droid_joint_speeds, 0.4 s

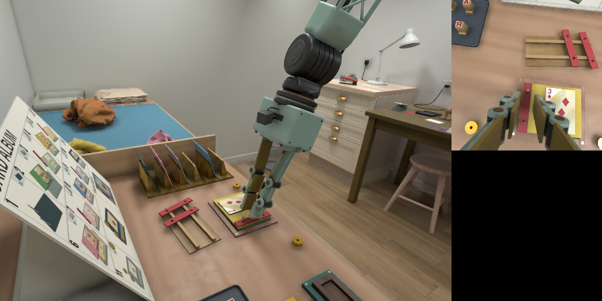R joints 51 48 108 54 19 79, 615 -579 860, 34 0 -94, 0 -100 0, 25. Torso joints 158. Base. Camera 927 -168 1218, -45 -80 -40, -88 48 3

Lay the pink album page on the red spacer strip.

[0.15, -0.03, -0.13, 0.46, 0.23, -0.51, 0.50, 0.000, 0.000, 0.000, 0.000]
